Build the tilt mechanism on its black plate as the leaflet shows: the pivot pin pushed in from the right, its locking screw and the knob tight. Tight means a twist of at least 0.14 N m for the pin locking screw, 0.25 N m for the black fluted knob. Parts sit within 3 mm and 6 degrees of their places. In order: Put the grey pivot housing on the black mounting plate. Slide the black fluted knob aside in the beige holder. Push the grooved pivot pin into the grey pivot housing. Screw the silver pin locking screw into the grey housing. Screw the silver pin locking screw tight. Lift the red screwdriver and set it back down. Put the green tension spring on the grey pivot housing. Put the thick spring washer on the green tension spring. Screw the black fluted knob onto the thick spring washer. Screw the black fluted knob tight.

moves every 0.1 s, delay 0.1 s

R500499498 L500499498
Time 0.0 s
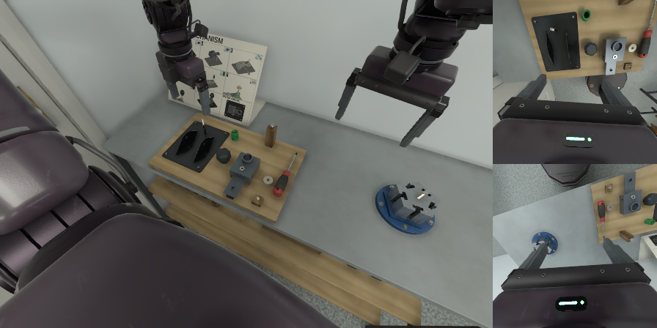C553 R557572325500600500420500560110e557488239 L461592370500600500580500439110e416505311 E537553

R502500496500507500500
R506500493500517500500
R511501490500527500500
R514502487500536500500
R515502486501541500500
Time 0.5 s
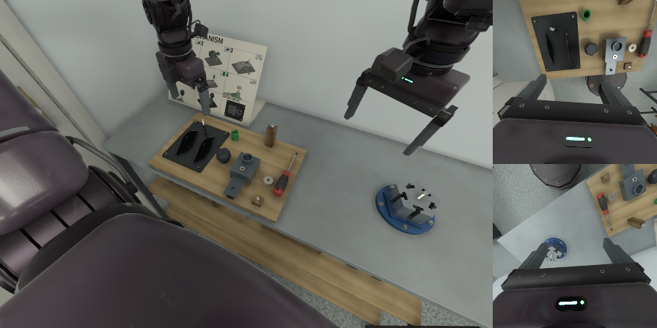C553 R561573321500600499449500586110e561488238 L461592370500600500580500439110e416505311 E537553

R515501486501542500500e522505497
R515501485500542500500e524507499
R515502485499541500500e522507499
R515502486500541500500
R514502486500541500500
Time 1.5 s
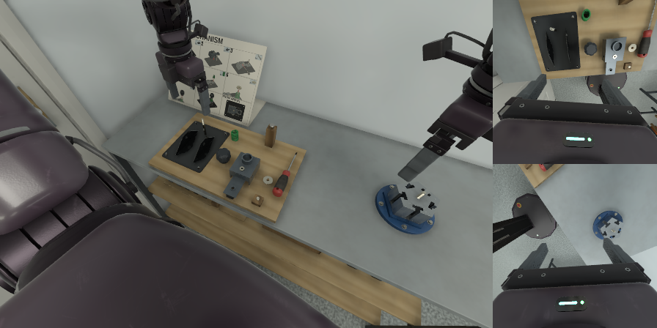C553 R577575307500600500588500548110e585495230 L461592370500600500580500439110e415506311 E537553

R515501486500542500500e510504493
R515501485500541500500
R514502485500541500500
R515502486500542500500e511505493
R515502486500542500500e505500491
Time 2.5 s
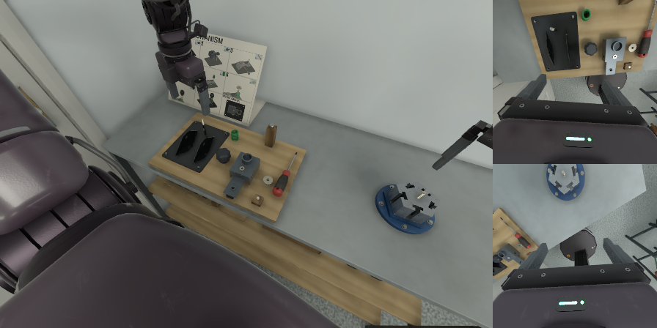C553 R594577294500600500545500411110e596498217 L460592370500600500580500439110e415505311 E537553

R514502486500541500500e508505492
R515502485500541500500e504502491
R515502485500542500500e504502491
R514501486500540500500e507505493
R513501487500536500500e507505494
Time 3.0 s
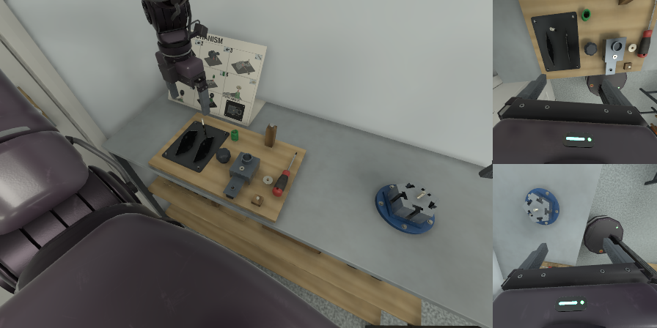C553 R602579287500600500468500405110e600500211 L460592370500600500580500439110e415506311 E537553

R511501490500529500500e501500495
R507501492500521500500e498498498
R503500495500512500500
hold
hold
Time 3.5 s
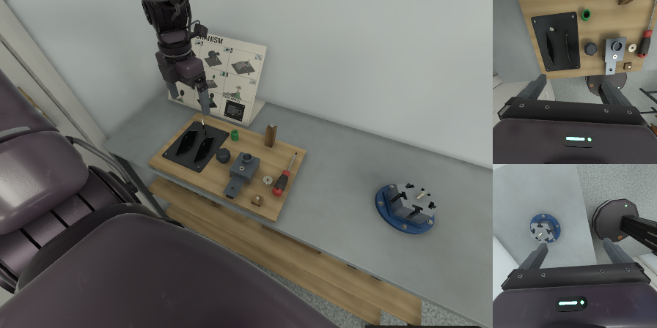C553 R605579284500600500438500421110e600501208 L460592370500600500580500439110e415506311 E537553

hold
R500500499500500500500
R500499498
R500499497
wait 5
L499500498500499498500
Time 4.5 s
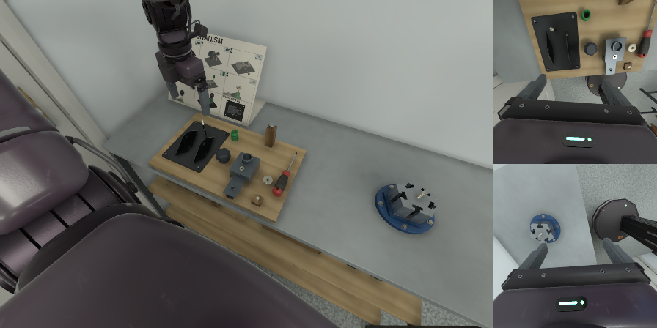C553 R605579283500600500438500421110e600501208 L460592370500600500580500439110e415506311 E537553

L498501497500498497500
L497502496499498497500
L497503495498498496500
L498504495498498494500
L499506494498497493500
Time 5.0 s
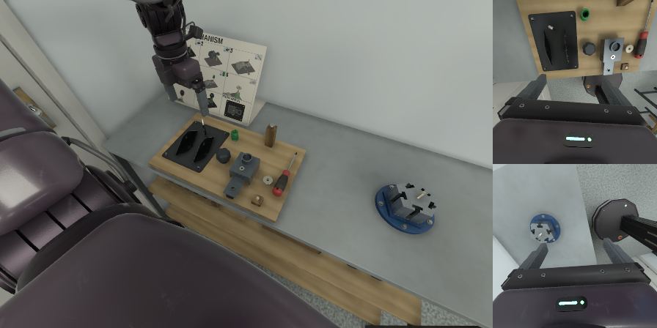C553 R605579283500600500438500421110e600501208 L459593369507600498581493442110e410510310 E537553

L501507493498497492500
L503508492497498492500
L505509491497498491500
L509510490496498489500
L514511488496499488500
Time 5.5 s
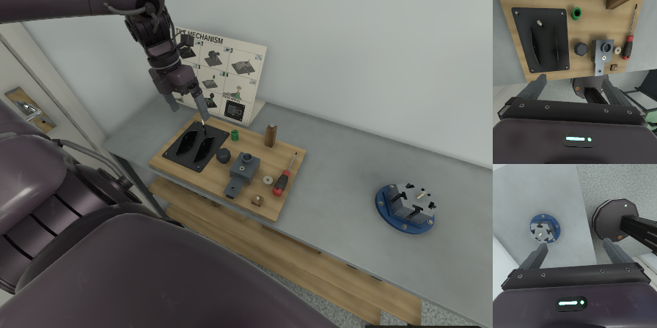C553 R605579283500600500438500421110e600501208 L461598365523597493582477447110e401520308 E537553

L518511487495500488500e488528503
L523511486495501488500e490532506
L529510484495503487500e493534508
L534508482495504486500e496535509
L539506480494505486500e500536512
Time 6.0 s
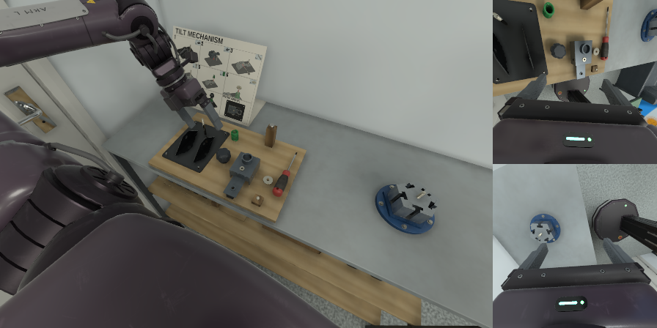C553 R605579283500600500438500421110e601501208 L474604359545588483572453449110e396536311 E537553

L545503478494507487500e505536517
L549500475495510487500e510536520
L551496472496511487500e514533520
L553492469496513487500e518531521
L553488465497514488500e523527524
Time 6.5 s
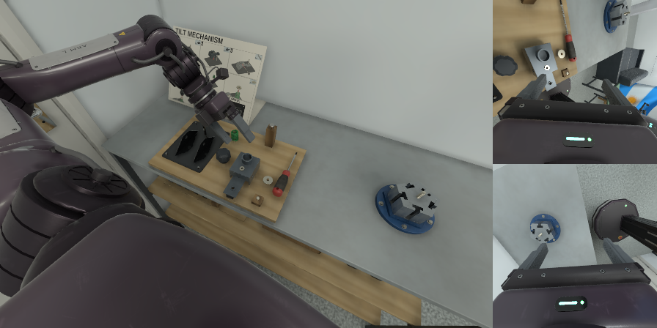C553 R605579283500600500438500421110e600501208 L500605346561572466548432444110e401554320 E537553

L553483462499516490500e529520525
L550483458500518492500e534513526
L547482456501519493500e538506527
L542482454502519494500e539500525
L535482452504519496500e541495524
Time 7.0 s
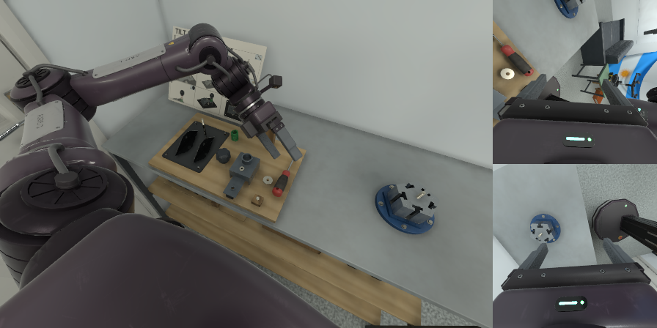C553 R605579283500600500438500421110e600501208 L527597324557561445516426434110e419559334 E537553

R500499498 L529484451505519497500e541489521
L523488453507519499500e543483519
L517492456509519501500e544475514
L511495459510518502500e542471509
L505499463511517503500e539466504
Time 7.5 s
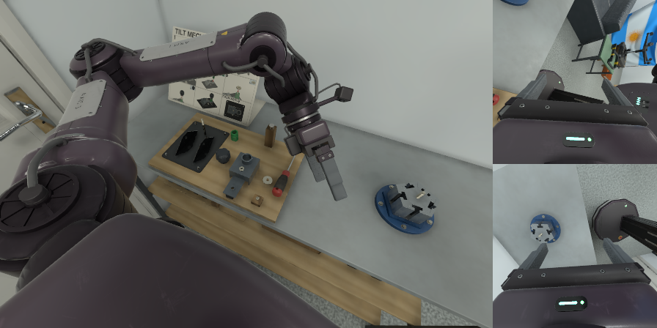C553 R605579283500600500438500421110e600501208 L540591300535569436489435424110e442549343 E537553

L500503469513516505500e538463501
L496506475514515506500e537460496
L494509482514513506500e532460492
L491510489515511507500e529460488
L489511496516509507500e526460484
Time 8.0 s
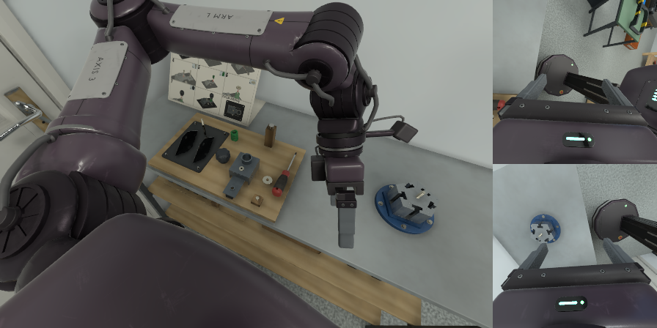C553 R605579283500600500438500421110e600501208 L539594286510586449472454416110e459527340 E537553

L488511502516508507500e523461481
L487510507516507508500e521464479
L486508511516505507500e518466476
L486507514516503507500e515468475
L486505517515502506500e513471475
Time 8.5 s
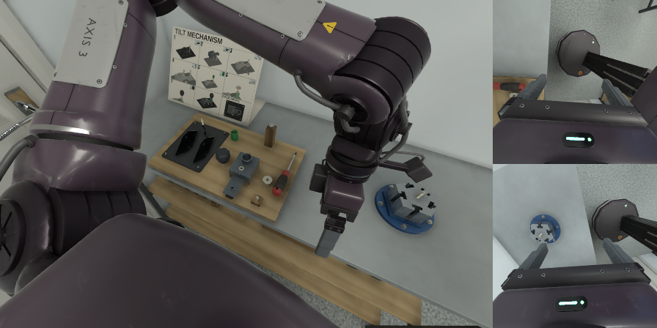C553 R605579283500600500438500421110e600501208 L533599290492597477466476409110e469507328 E537553

L487502518514502506500e511474475
L488500519513501506500e510478476
L489499519512501505500e509481477
L490498518510500504500e507483479
L490497516509499503500e505486481
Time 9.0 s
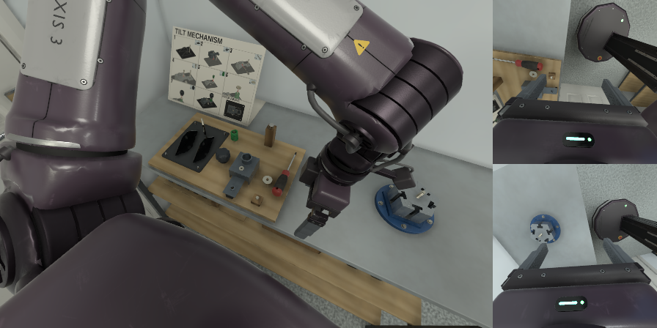C553 R605579283500600500438500421110e600500208 L527600300481598502465495406110e473495315 E537553

L491497515508499503500e505489483
L492497512507500502500e505492486
L494497509506500502500e504494489
L495497507e504496492
L497498504502500501500e502498496
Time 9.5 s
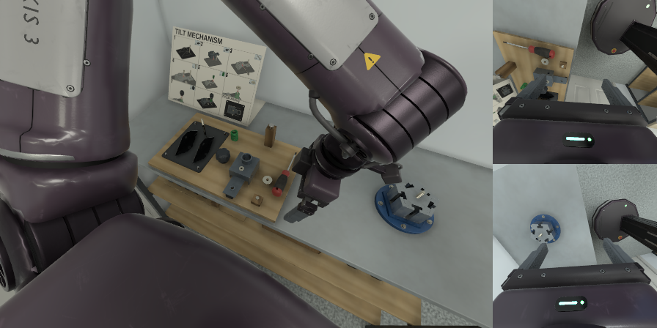C553 R605579283500600500438500421110e600500208 L523599307476596514466506406110e475491309 E537553

Le502500499
hold
hold
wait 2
L497500499
hold
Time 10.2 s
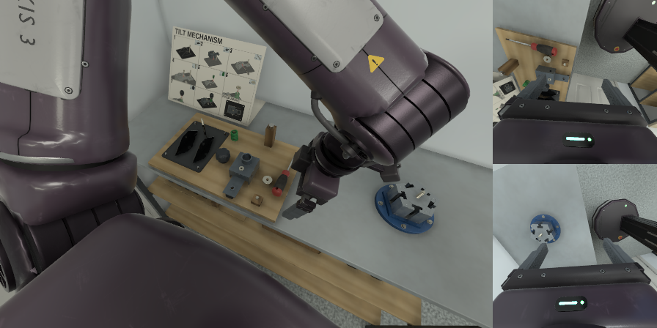C553 R605579283500600500438500421110e600501208 L523599308476596515466507406110e475490308 E537553

L498499499
hold
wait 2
R498496500e499496503 L499496500e501497500
R498490500e499490503 L499491500e501491500
R499483499e500484503 L498484499e502485501
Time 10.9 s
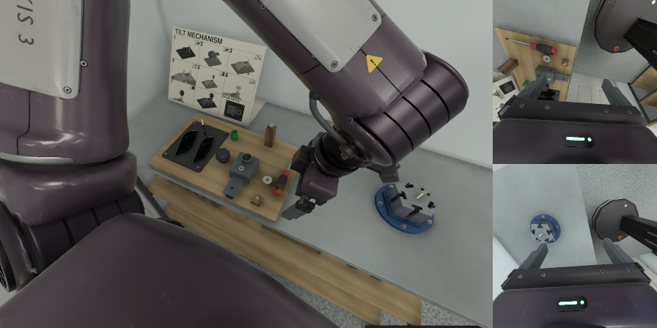C553 R605579283500600500438500421110e599499208 L523598308476596515466507406110e474489308 E537553

R499478499e500480503 L498478499e501480500
R498473499e499478503 L499474499e499478499
R498474499e498478503 L499474500e499479499
R499478500e499480503 L499478500e500480500
R499481500e501481504 L499482500e502481501
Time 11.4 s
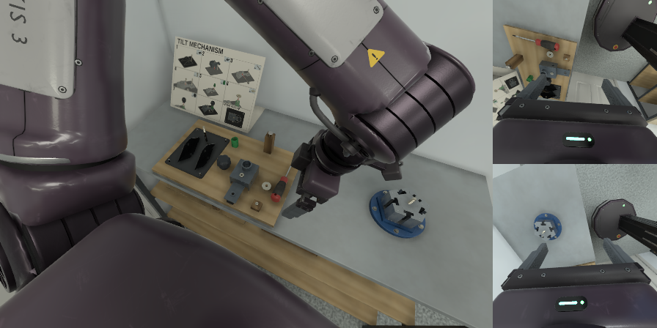C553 R605577283500600500438500421110e599499208 L523596308476596515466507406110e474489308 E537553

R498480500e500480503 L499480500e502480501
R498479499e500480503 L498479499e501480500
R498480499e500481503 L498480499e501481500
R498480499e500481503 L498480499e502481500
R499480499e500480503 L499480499e502481501
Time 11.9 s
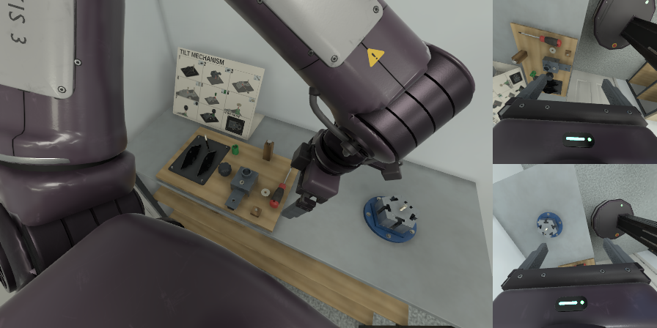C553 R605578283500600500438500421110e599499208 L523597307476596515466507406110e474489307 E537553

R499480500e500480503 L499480500e502481501
R499481500e501481504 L499482500e503481501
R498485499e502482504 L498486500e505482502
R498492499e502490503 L498493499e504490502
hold
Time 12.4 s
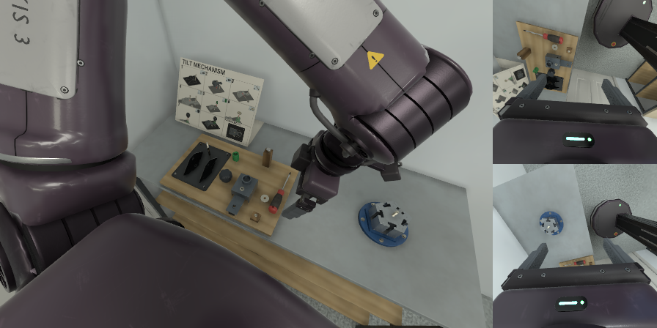C553 R605579283500600500438500421110e600500208 L523599308476596515466507406110e475490308 E537553

hold
L499498500
hold
hold
B500502501
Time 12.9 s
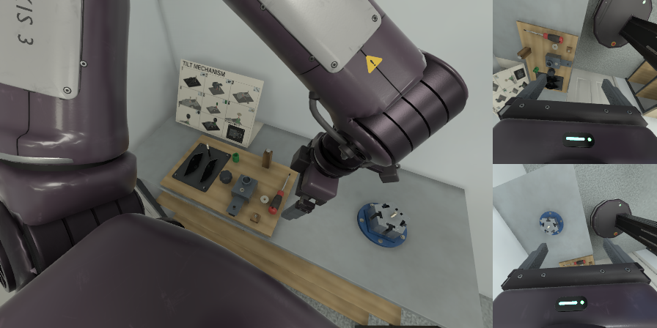C553 R605579283500600500438500421110e600500208 L523598307476596515466507406110e474490308 E537553

B500509503
B500517505
B500526508
B500534511
B500541513
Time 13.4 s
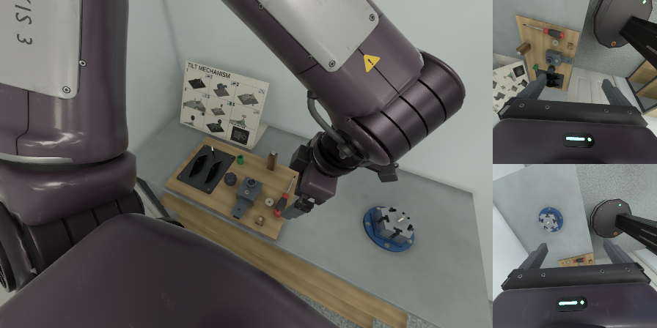C553 R604579284500600500438500421110e596500212 L522598308476596516466507406110e470490311 E537553

B500547514
B499553516
B499558518
B499561519
B499563519
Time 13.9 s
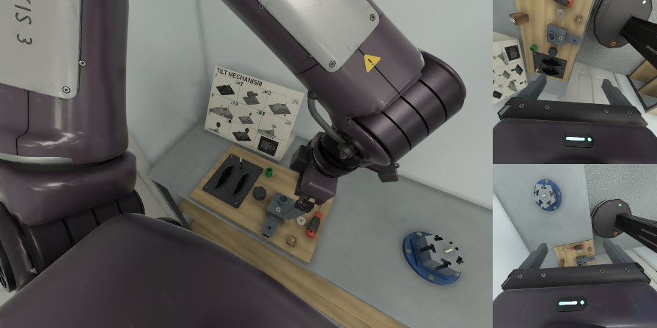C553 R604579284500600500438500421110e596500211 L522598308476596515466507406110e470490310 E537553

B499564520
B499565520
B499564520
B499562519
B500558518
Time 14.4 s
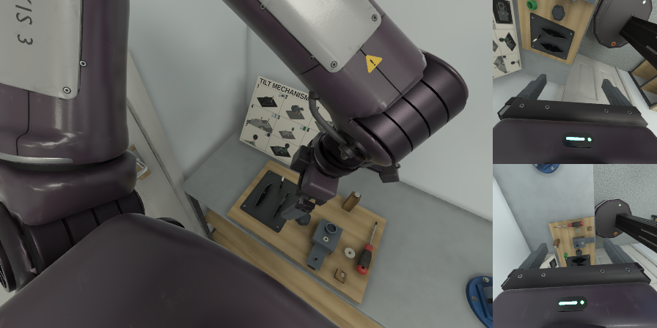C553 R605579283500600500438500421110e597500210 L523598307476596515466506406110e471490309 E537553

B500554517
B499548516
B499542513
B500535511
B500528509
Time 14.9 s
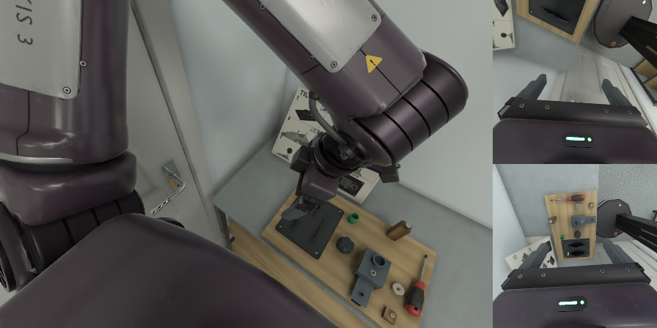C553 R605579283500600500438500421110e599500209 L523599307476596515466506406110e474490308 E537553

B500520506
B500511503
hold
hold
hold
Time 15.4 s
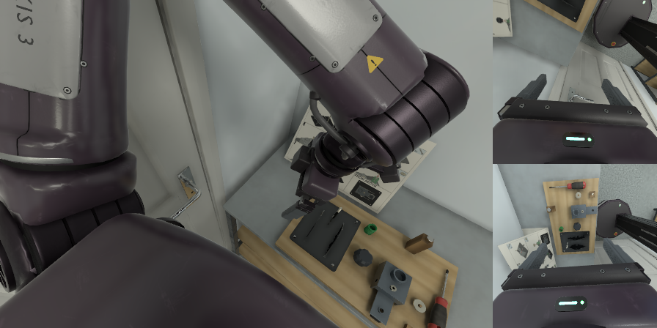C553 R605579283500600500438500421110e601500207 L523598307476596515466506406110e475490307 E537553

hold
hold
hold
E495500
E476500
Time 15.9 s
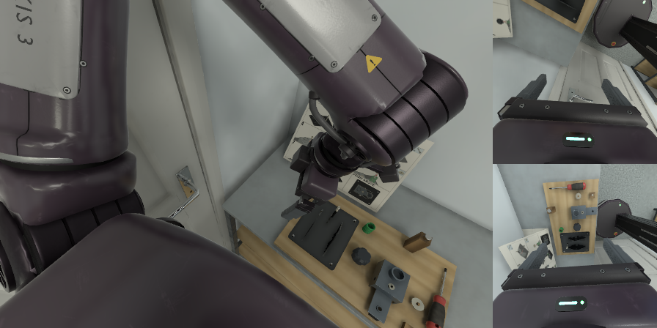C553 R605579283500600500439500421110e600500208 L522598308476596515466507406110e474490308 E537553

E445500
E411499
E384499
E369499
E368499
